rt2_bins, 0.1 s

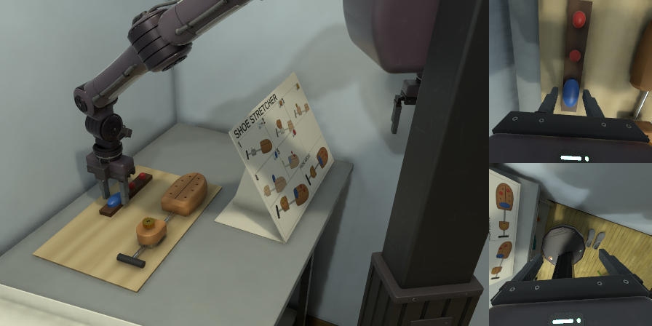R 274 -153 219, 0 -1 -100, -17 -99 1, 110. L 330 607 33, 0 0 -100, -50 -87 0, 48. Camera -671 420 734, 84 -12 -52, -13 -99 2

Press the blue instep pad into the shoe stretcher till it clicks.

0 128 128 128 128 128 128 0 128 128 128 128 128 128 210
